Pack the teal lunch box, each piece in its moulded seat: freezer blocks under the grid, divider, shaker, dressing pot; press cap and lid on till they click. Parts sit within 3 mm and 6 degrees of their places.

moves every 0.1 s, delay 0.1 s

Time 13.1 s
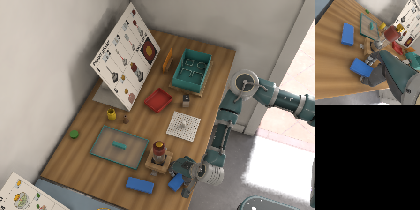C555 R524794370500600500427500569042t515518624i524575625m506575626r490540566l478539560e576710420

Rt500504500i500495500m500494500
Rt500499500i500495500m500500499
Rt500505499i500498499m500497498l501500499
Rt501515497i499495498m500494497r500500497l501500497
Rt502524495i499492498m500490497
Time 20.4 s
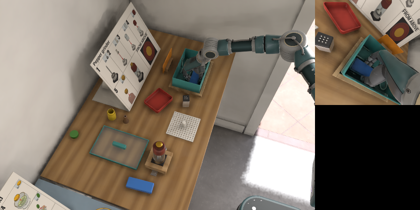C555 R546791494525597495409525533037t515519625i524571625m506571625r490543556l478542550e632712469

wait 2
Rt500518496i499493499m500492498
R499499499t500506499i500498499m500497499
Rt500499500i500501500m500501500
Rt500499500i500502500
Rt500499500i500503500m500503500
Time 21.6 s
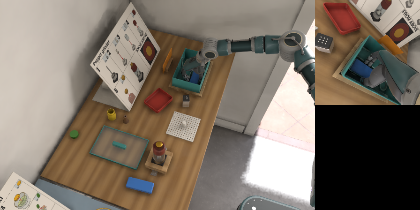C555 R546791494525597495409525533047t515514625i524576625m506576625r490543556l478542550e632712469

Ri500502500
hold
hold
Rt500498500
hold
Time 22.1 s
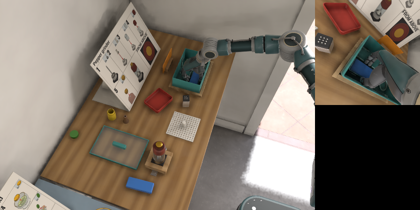C555 R546791494525597495409525533048t515514624i524576625m506577625r490543556l478542550e632712469

R502499498
Ri501502501
R502499498t500498501
hold
hold
hold
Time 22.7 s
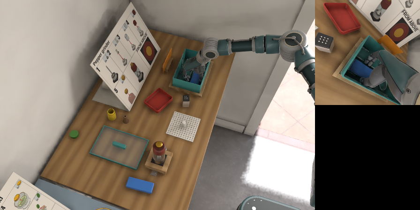C555 R546791494525597495409525533049t515513625i525577626m506577625r490543556l478542550e632712469

R500498499500500501500
R499496499i500501500
R499491499
R498487499t500501499i499499499r500499501l500500501
R499483499t500503499m500501500r500498504l500498504
R500479499i499500500l501498506
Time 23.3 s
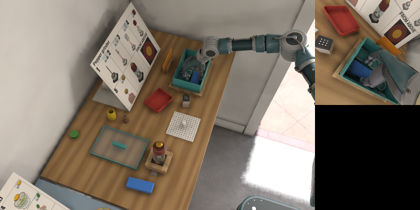C555 R545788494524597495409525533049t515513625i524577625m506577625r490542556l478542551e633710469

R501471498r500499506l500499503e501489500
R501466498l501498503
R501469499r500500502l501499503
R501477499500500499500t500501500r500500502l501499503
R501487499r500500502
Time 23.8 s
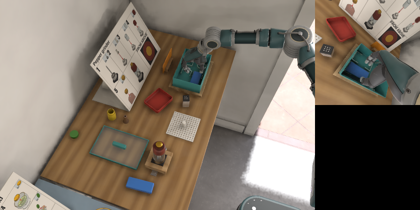C555 R545774494524597495409524533048t515515624i524578625m506578625r490541563l479539557e635705469

Rr500500502l500500502
Rr500500502
hold
hold
Rt499494501i500509499m500504500r500499501
Rt498477500i500526496m500516499r499500513l501499505
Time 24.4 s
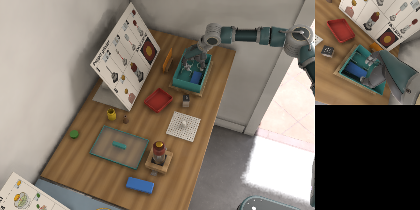C555 R545772494525597495409525533050t515514624i524579625m506578625r490541566l479539560e634705469

Rt499462493i499539489m499535493r497523541l499507529
Rt498459484i497537486m498542487r495564546l494541545
Rt500471485m498536485r498582525l488577525
Rt500485489i499514491r500562501l491577494
Rt502493493m499508494r502528492l496543482
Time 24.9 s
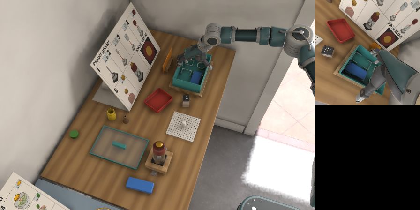C555 R545772494525597495409525533096t514466610i521625610m505628610r487617612l469608599e634705469

Rr501514493l502514488
R499498497t501503502i500497502m500496503r500502501l503500501
R491497490500500501500t500511509i500491508m500490509r500494506l503494506
R481495480t500512509i500489509m500489509r500488509l502492508
R469493468501499502500t500511507i500489508m500489508r500494504l501496504e474493492
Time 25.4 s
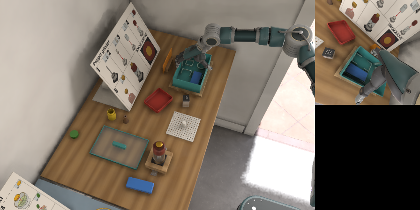C555 R541771491524597495409524533096t515473614i521621614m504622616r488620613l472616593e632705468

R460491460501499502500t500503502i500500499m500500499r500498502
R455489455501499503500t500493496i500499501m500499501r500499501l500498501
R454489454t500497498i500498502m500498502r500497502
R454490454501499503500t500500499i500497503e459496479
R454491452500499503500t500503502i500497502r500499501e459495475
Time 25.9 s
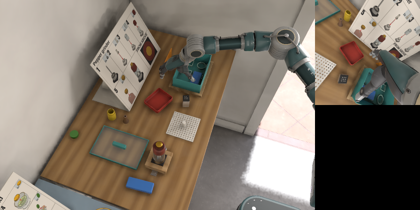C555 R519767470521598497407521532096t515474615i521616618m504616620r488616616l472612596e613701460

R456491451500499503500t500503502e461496473
R458491449501499503500t500504503i500498501m500499500e462498471
R461493447501499503500t500508503i500495502m500497500e464500470
R463494445501500503500t500499500i500500499m500500499e464501467
R465496444500500503500t500499500i500501499m500501500e467502465
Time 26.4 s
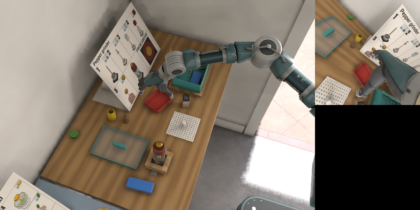C555 R497763444516599498406516531096t515481618i521612620m504614620r488616616l472612596e594699445

R467497442500499503500t500498499i500503499e469503463
R470498441500499503500e472504462
R472498440501499503500e472505459
R473499439501499503500e474508456
R474500439501499503500e475510452
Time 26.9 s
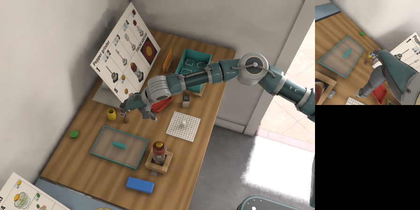C555 R480762414511599499405511529096t515479618i521615619m504615620r488616617l472612596e580700425

R475501439500500503500e476513447
R476501438500500503500e478519442
R480505437500499504500e482527446
R488511437501499504500e488528453
R502521442501499503500e494528475
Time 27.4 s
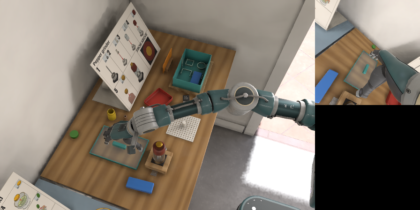C555 R469764383506600499404506528096t515479618i521615619m504615620r488616617l472612596e570710399

R514529446501499503500e498527496
R526534458501499504500
R533534468500499504500
R532528480500499503500e506526524
R525520488e505525516
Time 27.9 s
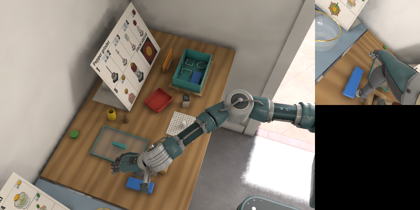C555 R480780362500600501403500526096t515479618i521615619m504615620r488616617l472612596e571720405

R513511495e503514507
R505504498e500501501
hold
hold
hold
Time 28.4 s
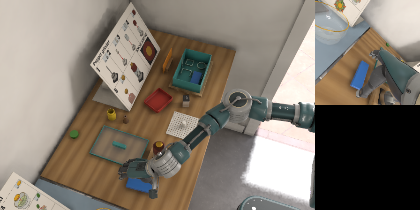C555 R483783361500600500403500526096t515479618i521615619m504615620r488616617l472612596e572723408

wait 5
R500499500
hold
hold
R501500499
R501501499
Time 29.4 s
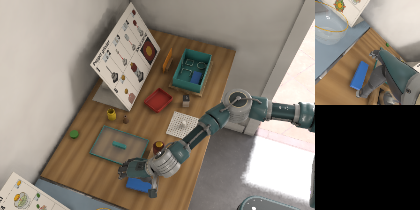C555 R483783362500600500403500526096t515479618i521615619m504615620r488616617l472612596e572723407

R503507500
R505514501
R506519501
R504519501t500502501i500497502m500497502r500496502l500496504
R502516500500501501500t500504503i500494503m500495503r500494503l500494505
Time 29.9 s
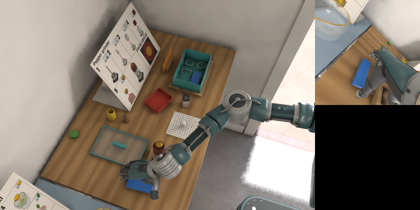C555 R485790362500600500403500526096t515479618i521615619m504615621r488615617l472612596e572727408

R501513500i500494504m500495503r500494503
R501508499m500496502
Rt500503501i500499500m500499500
Rt500506502i500496501m500498501
Rt500502501i500495502m500498501r500499501l500498501
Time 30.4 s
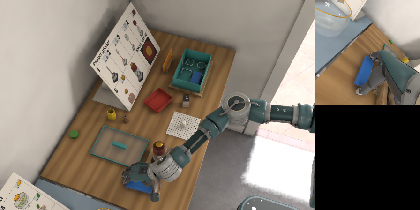C555 R485793362499600500404499527096t515485621i521607624m504610623r488610620l472607601e573729408

Rt500501501i500499501m500496502r500496502l500496502
Rt500499499m500495501l500497502
Rr500495501
Rm500495500r500495500
Rt500499500m500494500r500495500
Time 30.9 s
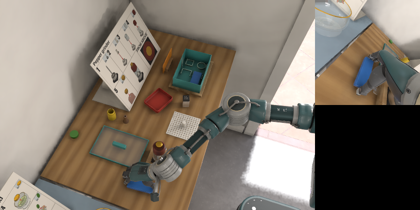C555 R485793362499600500404499527096t515483620i521605625m504603625r488603622l472603603e573729408

Rt500499500m500494500r500496500l500499501
Rt500502500i500498500m500499500r500496500l500498501
Rt500515504i500492502m500498501l500495503
Rt500527505i500487503m500494501
Rt500534505i500483504m500491501
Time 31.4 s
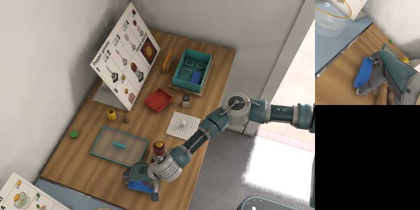C555 R485793362499600500404499527096t515485622i521603625m504601625r488598622l472599605e573729408

Ri499482504m500489501
Rt500530503i499480504m500488500
hold
hold
R499490500
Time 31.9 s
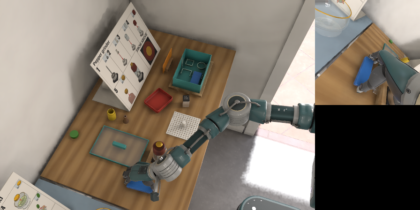C555 R485793362500600500404500527096t515488623i521605625m504603625r488598622l472598606e573729408

R495479501
R479474507t499526503i499478505m500485501
R466480512
R468489514
R479495513500501500500
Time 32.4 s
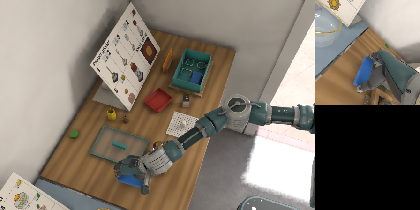C555 R474784366500600500404500527096t515488623i521604625m504603625r488598622l472598606e571726400

R486498512499502500500
R487498512499502501500
R487499511500502501500
R487499512500502500500
R494499520500506500500
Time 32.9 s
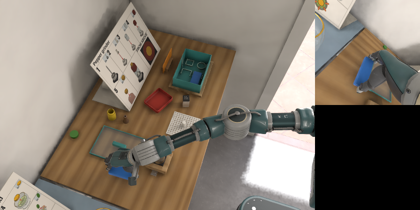C555 R465783373500600499405501530096t515487622i521604625m504602625r488598622l472598606e570726388

R503496534499511500500
R510494548499514499500
R516492555498516499500t498527502i500478504
R520492557497518499500
R523491560497520498500
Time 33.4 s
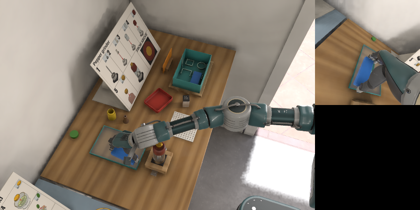C555 R470781396501600496415503553096t515488623i521604625m504603625r488598622l472598606e572725407

R523492560497520498500e512494540
R523492559497519499500t498524502i500477504
R523492559497519499500
R523493559496519499500
R523492558496520499500
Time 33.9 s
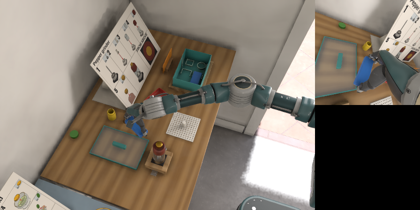C555 R481778427500599490438508578096t515488623i521604625m504604625r488598622l472598606e580723428

R526493557497520499500e514495525
R529492556497520499500e517493526
R532492555497520500500
R534492554497520501500
R536493552497520501500
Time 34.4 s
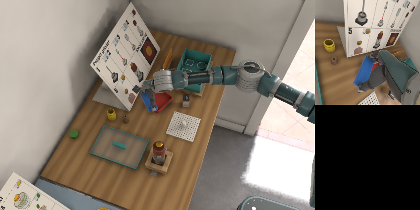C555 R496774456495599484470514594096t515488623i521604625m504604625r488598622l472598606e590721443

R538493551497520500500
R541493548497519500500t497523502i499476504m500484500e524497524
R542493547497519501500e528497524
R544492546497520502500e528497523
R544493546498520501500e528498520
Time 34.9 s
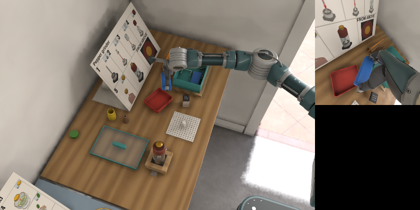C555 R516771482487597482504519598096t515488623i521604625m505603625r488598622l472598606e605720456

R543492543498519501500e526496517
R540494540498517501500
R532493531498514502500
R523497521499510501500
R511498510t498522502m500484501
